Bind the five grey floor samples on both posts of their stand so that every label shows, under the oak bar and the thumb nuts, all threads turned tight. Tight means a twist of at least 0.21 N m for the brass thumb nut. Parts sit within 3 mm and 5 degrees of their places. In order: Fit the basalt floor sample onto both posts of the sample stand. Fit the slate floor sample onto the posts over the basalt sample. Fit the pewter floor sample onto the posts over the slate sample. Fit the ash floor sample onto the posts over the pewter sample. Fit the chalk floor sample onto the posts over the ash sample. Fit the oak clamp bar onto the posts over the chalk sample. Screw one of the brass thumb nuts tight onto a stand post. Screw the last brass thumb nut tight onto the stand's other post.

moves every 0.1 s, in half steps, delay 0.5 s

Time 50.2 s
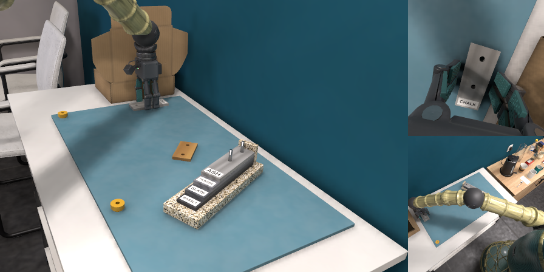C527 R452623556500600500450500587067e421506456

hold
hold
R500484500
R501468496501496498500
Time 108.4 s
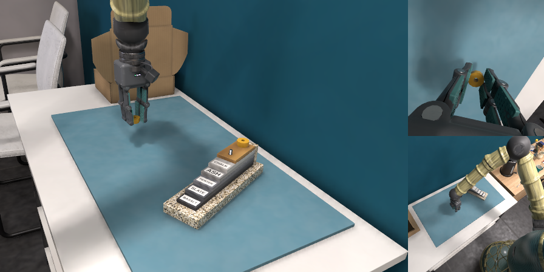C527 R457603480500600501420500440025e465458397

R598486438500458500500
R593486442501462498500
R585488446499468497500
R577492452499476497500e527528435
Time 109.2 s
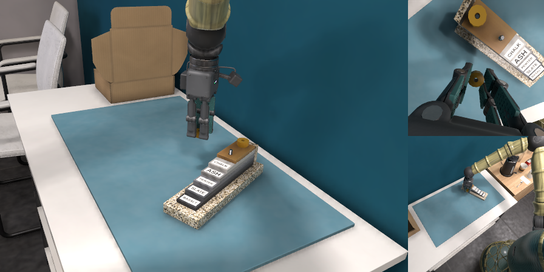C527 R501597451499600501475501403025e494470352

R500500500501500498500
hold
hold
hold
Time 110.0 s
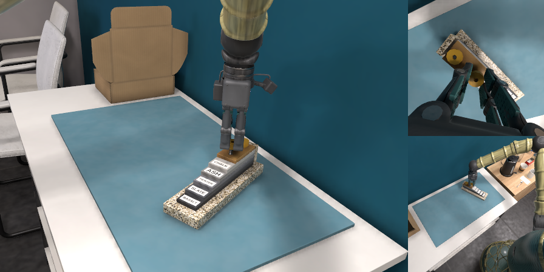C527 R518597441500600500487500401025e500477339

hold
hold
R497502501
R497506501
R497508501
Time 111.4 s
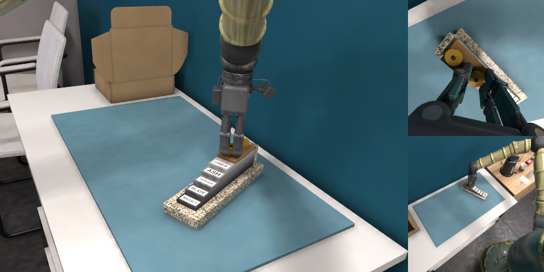C527 R517600441500600500487500401025e500478341

R498500499500604500500
R498500499500612500500e459450550
R497500501500614500500
R498500499500614500500
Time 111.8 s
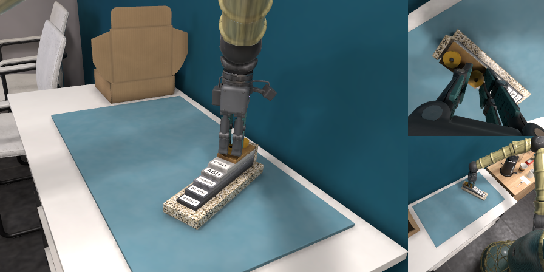C527 R517600441500600500474500403025e500477342

R498500499498612499500e450456564
R498500499498612499500
R498500499500614500500
R497500501500614500500
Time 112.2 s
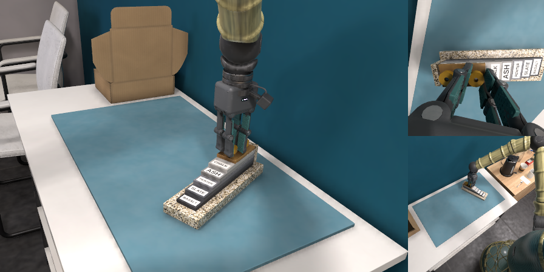C527 R517601442500600501414500450025e493468350

R497500501497614501500
R497500501499614502500e443480570
R497500501500612500500
R498500499498612499500e444488568
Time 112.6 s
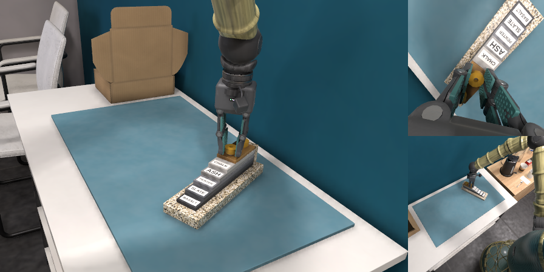C527 R517601442500600501405500533025e482458363

R497500501498612499500
R497500501500614500500
R497500501501614498500
R497500501499612497500
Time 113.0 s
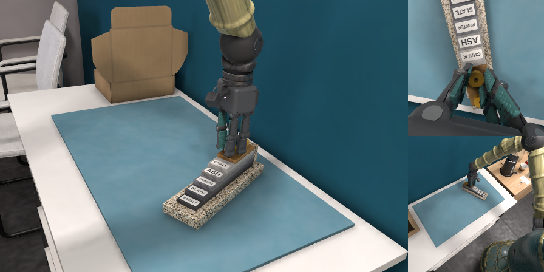C527 R517601442500600501464499593025e470452379

R497500501498612499500e442512569
R497500501500612500500
R498500499501612498500
R497500501501614498500
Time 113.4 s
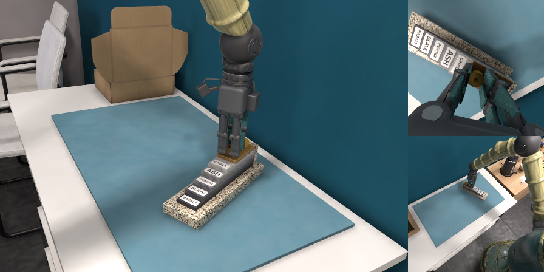C527 R517601442500600501548499588025e458450393

R497500501500614500500
R497500501500612500500e444536568
R497500501498608499500
R497500501498592499500
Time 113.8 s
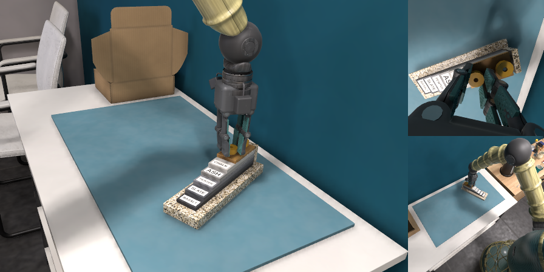C527 R517601442500600501598500522025e446452408

R497500501501568498500
R498500499501536498500
R498500499500512500500
hold
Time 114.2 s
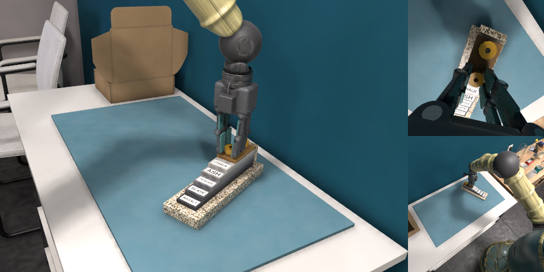C527 R517602442500600501580501440025e433459423

hold
R497500501498472499510
R497500501497442501500
R498500499499414502500
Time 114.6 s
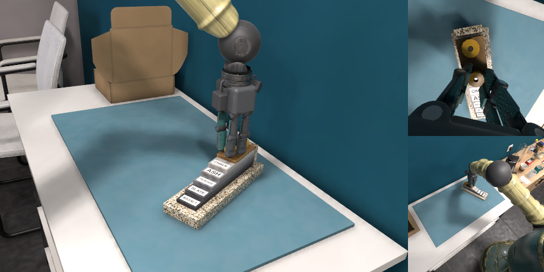C527 R517602442500600501548500412025e426465432

R499500497499394502500e555456434
R499498497499388502500
R501498498500386500500
R500498500500386500500
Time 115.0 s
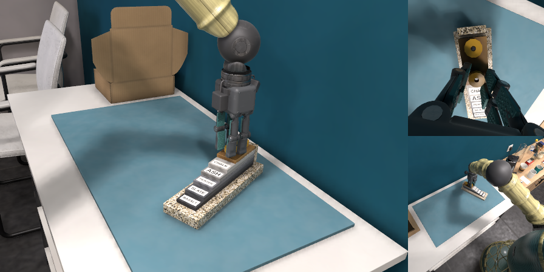C527 R516602443501600500559500420035e426464431

R500498500500388500500
R500498500499388502500
R500500500497388501500
R500500500500388500500e558492431
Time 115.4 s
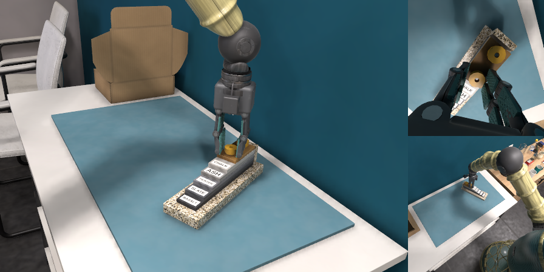C527 R516602442500600500599500485035e437456419

R498500499500388500500
R500498500500386500500
R500498500500388500500e561506429
R499498502500388500500
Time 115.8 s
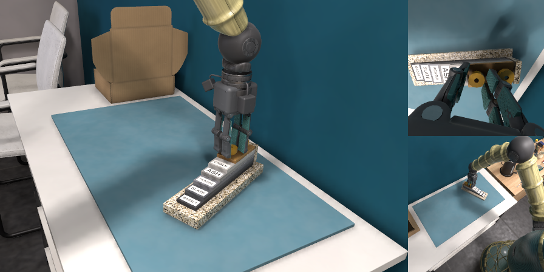C527 R517601442500600500575500566035e449451404

R498500499500386500500
R498500499498386499500
R499500502498388499500e560526431
R499500502499388502500
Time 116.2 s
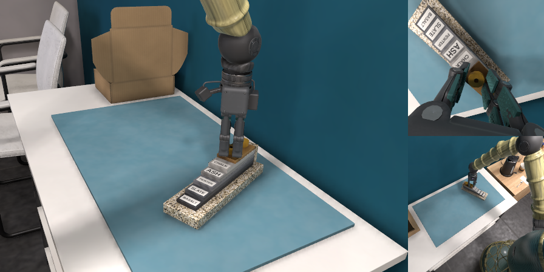C527 R517601442500600500499500600035e461450390

R500500500499388502500
R500500500500388500500
R497498501500388500500
R496498501500388500500e550548438
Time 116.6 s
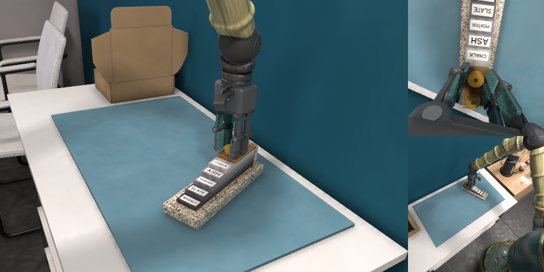C527 R517601442501600500423500564035e473453375

R498500499500388500500
R498502499500388500500
R498500499500390500500e538550454
R498498499500408500500
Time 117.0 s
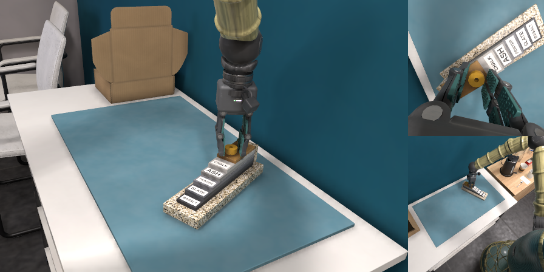C527 R517601442500600500401500484035e486461360

R498498499500436500500
R497500501500490500500e506506496
R497500501500542500480e492486512
R499498502500580500500
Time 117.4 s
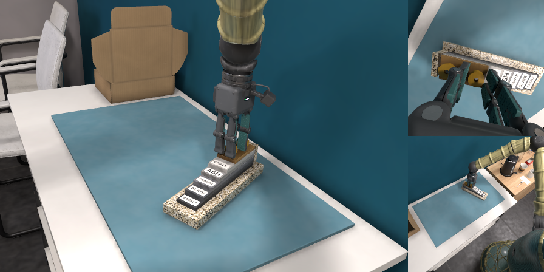C527 R517601442500600500448500415035e496471347

R498498499500604500500
R497498501501612498500e459450548
R497498501500614500500
R497498501500614500500
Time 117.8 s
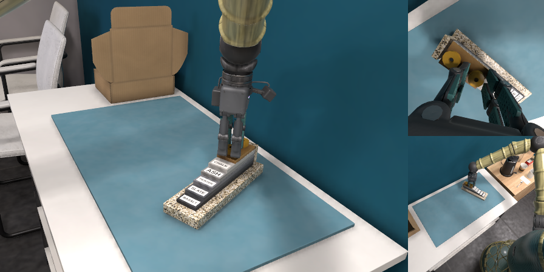C527 R517601442500600500474500404035e500477342

R498498499500614500500
R497498501500614500500e445458564
R498498499498614499500
R498498499500614500500
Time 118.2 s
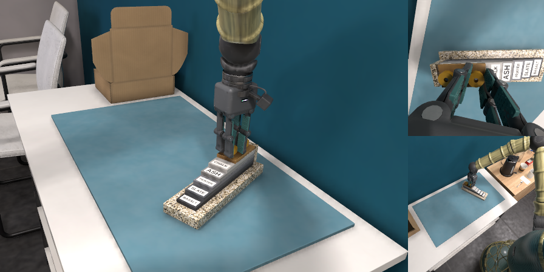C527 R517601442500600500414500449025e493468350

R497498501500614500500e445472566
R498498499498612499500
R498498499500612500500
R498498499500612500500
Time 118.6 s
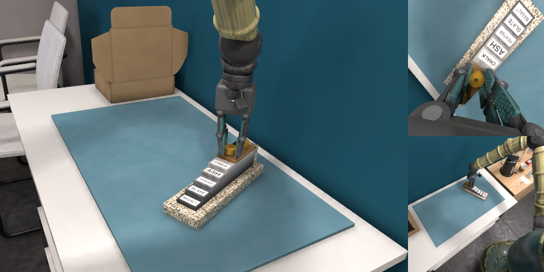C527 R517601442500600501406500533025e482458363

R498498499500614500500e442492567
R498498499500614500500
R497498501500612500500
R497498501498612499500e442504567
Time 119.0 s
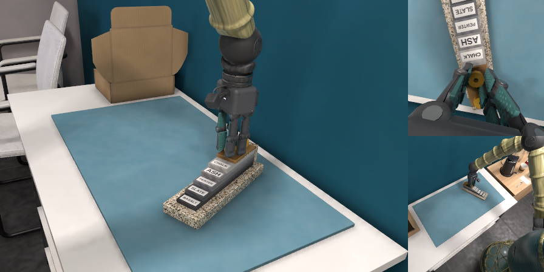C527 R517602442500600501463499593025e470452379

R497498501498612499500
R498498499501612498500
R498498499501612498500
R497498501498614499500
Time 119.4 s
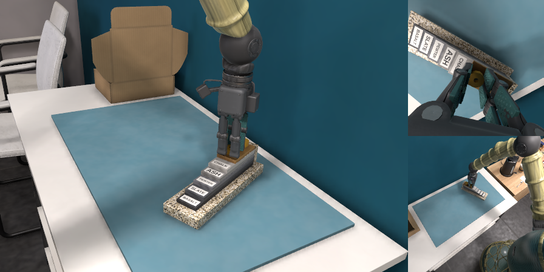C527 R517602442500600501547499588025e458450393

R497498501498614499500e439530571
R497498501501612498500
R497498501501608498500
R497498501501592498500
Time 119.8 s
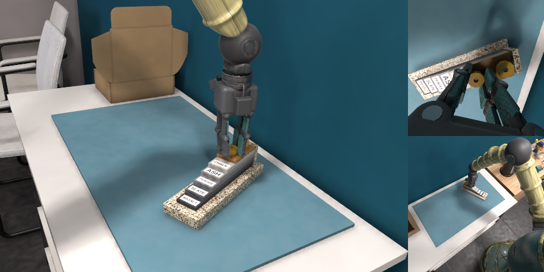C527 R517602442500600501598500522025e446452408

R497498501499568497500
R497498501498536499500
R497498501500512500500
hold
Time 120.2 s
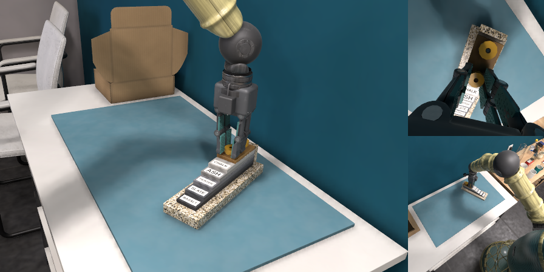C527 R517602442500600501580501440025e434459423

hold
R497498501500500500500
hold
hold
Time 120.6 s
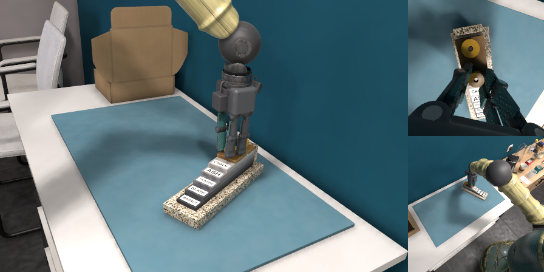C527 R517602442500600500548500412025e427465432

hold
R497498501500470500510
R497498501500440500500
R498498499500412500500
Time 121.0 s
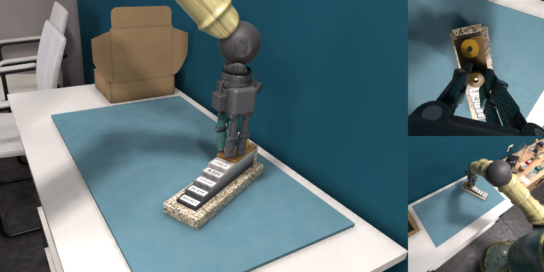C527 R517602442500600500547500412025e427465432

R499500497497394501500
R501498498497388501500
R500498500500388500500
R500498500500386500500
R501498498499386502500
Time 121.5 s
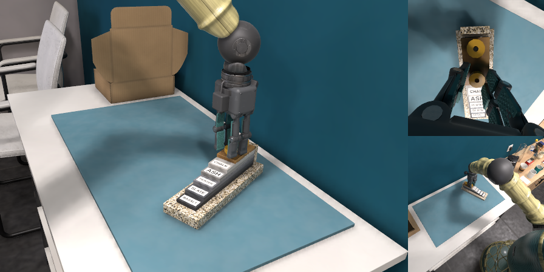C527 R516602443500600500565500424035e429462429

R500500500499388502500
R500500500500388500500e561486429
R498498499500388500500
R500498500500388500500
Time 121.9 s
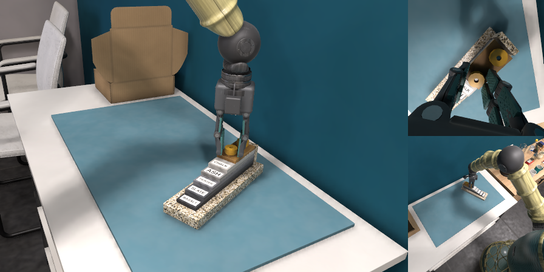C527 R516602443500600500600500496035e440455416

R500500500500388500500
R500500500497388501500e558508431
R500498500497386501500
R499498502500386500500
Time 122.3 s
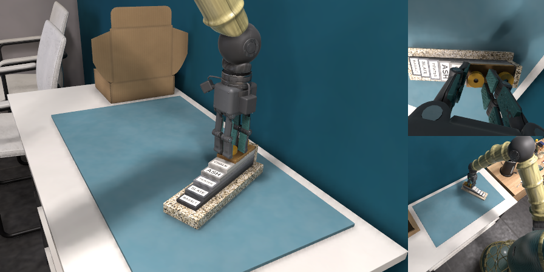C527 R517602442500600500568500573035e452451401

R497500501500388500500
R497500501500388500500
R498500499500388500500e561532429
R500500500500388500500
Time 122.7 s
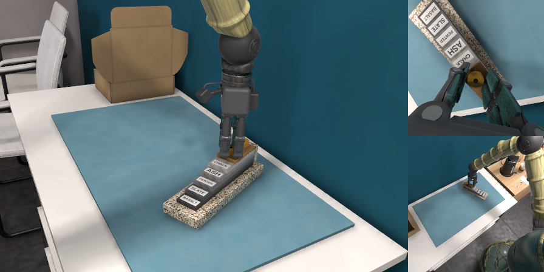C527 R517602442500600500489500599035e464451386

R500500500500388500500
R497498501500386500500
R497498501500388500500e552548439
R498500499498388499500
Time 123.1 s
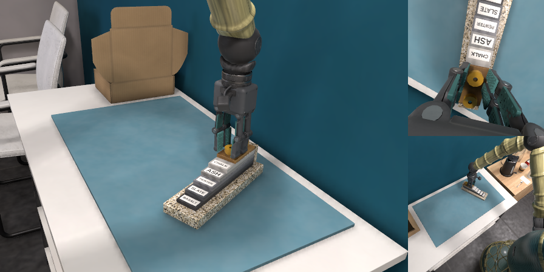C527 R517601442500600500417500556035e476455371

R498502499498388499500e544552449
R497500501500390500500
R498498499500408500500
R498498499500436500500
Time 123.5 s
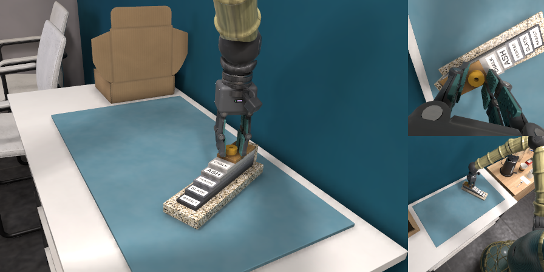C527 R517601442500600500404500473035e488463356

R497500501500490500500e506508494
R500500500500542500480
R498498499500580500500
R497498501500604500500
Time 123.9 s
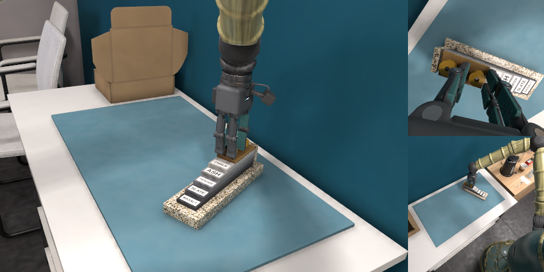C527 R517601442500600500457500410035e498475345

R497498503500612500500e462452546
R497498501500614500500
R499498502500614500500
R499498502500614500500e447454560
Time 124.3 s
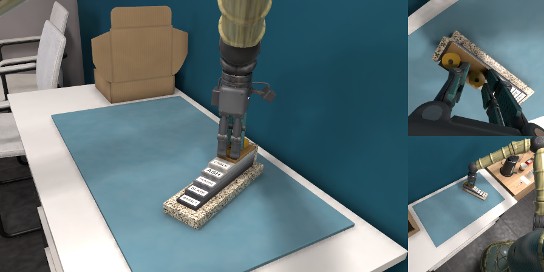C527 R517601442500600500468500405032e499476343

R499498502501614498500
R499498502501614498500e443460565
R499498502498614499500
R499498502498612499500
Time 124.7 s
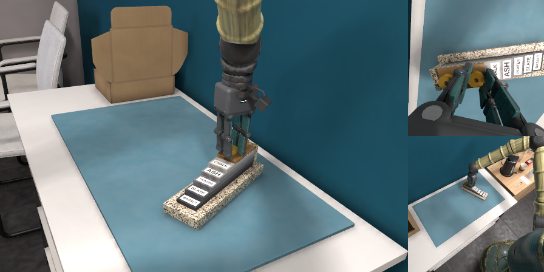C527 R517602442500600500409500459025e491466353

R497498501499612497500
R497498501499614497500e439480571
R497498501501614498500
R497496501500612500500
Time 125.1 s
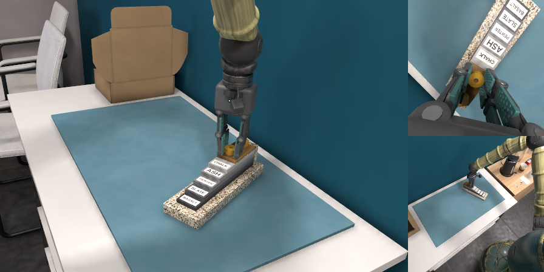C527 R517602442500600501410499543025e480457367

R497496501498612499500
R497496501498614499500
R497498501499614497500
R497498501499612497500e442508569
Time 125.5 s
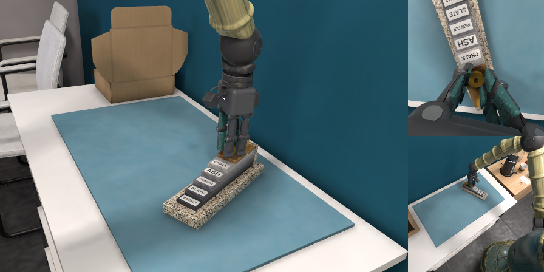C527 R517602442500600500474499597025e468452382

R497498501500612500500
R497498501500614500500
R497498501501614498500
R497498501499612497500
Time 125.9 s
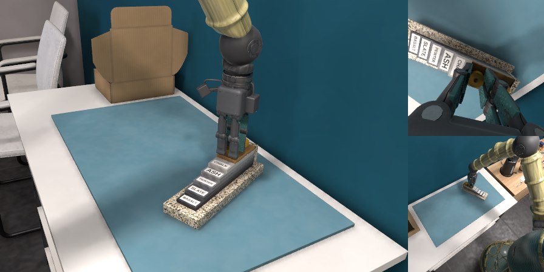C527 R517602442499600501556500583025e455451397

R497498501499612497500
R497498501501608498500
R497498501501592498500
R497498501499568497500
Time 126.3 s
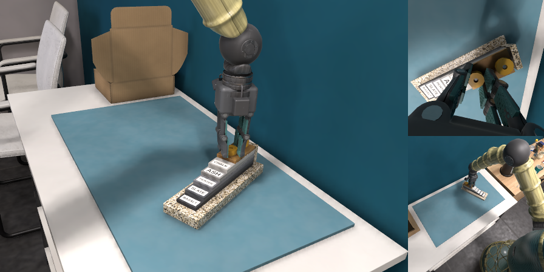C527 R517602442499600501599500511025e443454412

R497496501498536499500
R497496501500512500500
R497498501
hold
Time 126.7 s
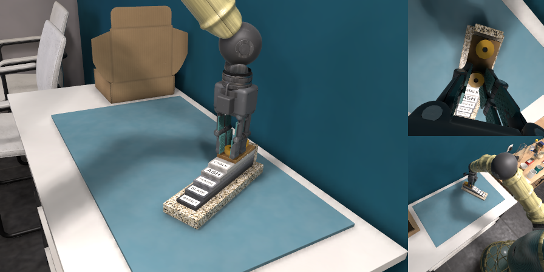C527 R517603442500600501574501433025e431461427

R497498501500500500500
hold
hold
hold
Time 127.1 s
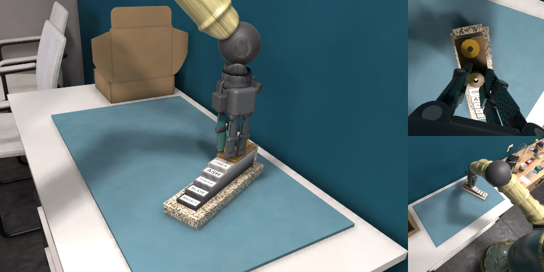C527 R517603443500600500548500412025e427465432

R497498501500470500510
R497498501498440499500
R498498499498414499500
R499498497499394502500
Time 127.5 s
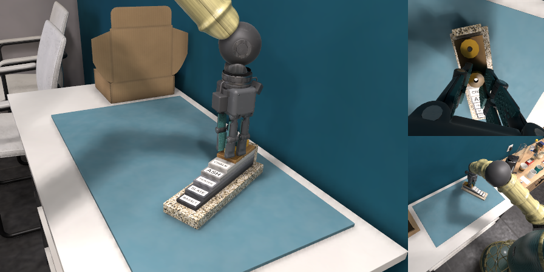C527 R517603443500600500547500412025e427465432

R499498497499386502500
R501500498499386502500
R500500500500388500500
R499498502500388500500
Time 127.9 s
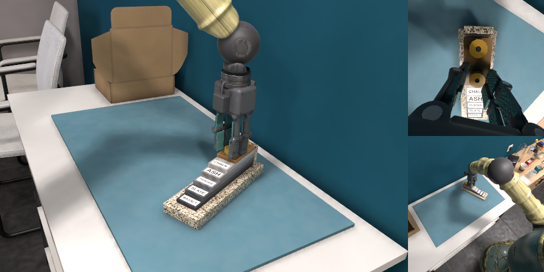C527 R516602443501600500571500429035e429463430

R498498499499386502500
R500498500499386502500e561486429
R500500500500388500500
R500500500500388500500
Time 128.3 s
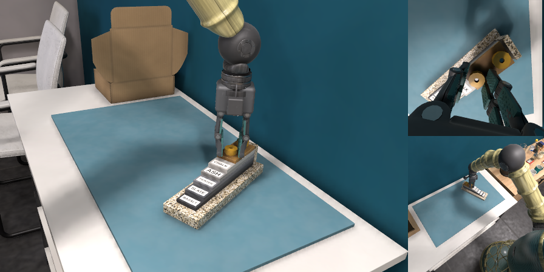C527 R516602442500600500600500507035e440455416

R500498500500388500500e558500431
R500498500500388500500
R500500500500388500500
R500500500498388499500e558516433
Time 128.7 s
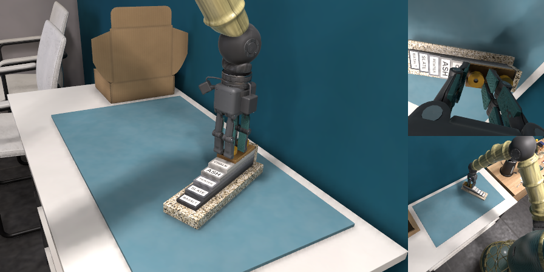C527 R517602442500600500559500580035e452451401

R497500501498388499500
R497498501500388500500
R498498499500386500500
R500500500500386500500
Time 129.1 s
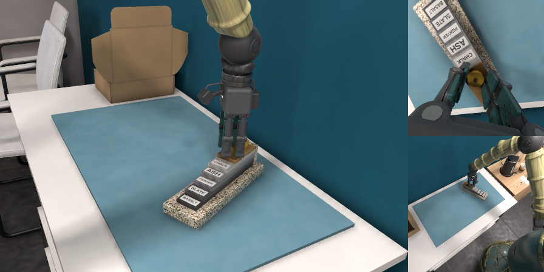C527 R517602442500600500478500598035e464451386

R500500500500388500500e558542433
R498500499500388500500
R498500499498388499500
R497500501498388499500e549550447
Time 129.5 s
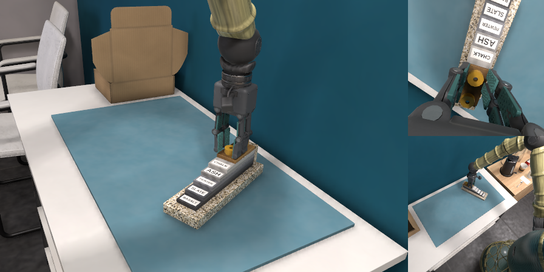C527 R517602442500600500412500547035e476455371

R497500501500386500500
R498500499500390500500
R498500499500410500500e529542463
R497498501500438500500
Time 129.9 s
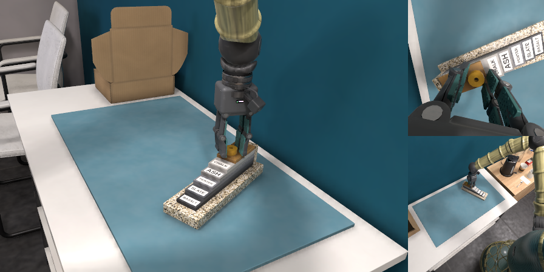C527 R517602442500600501407500463035e488463357

R497498501500488500500
R500498500500540500480
R499498502500582500500e477466530
R497498501500604500500
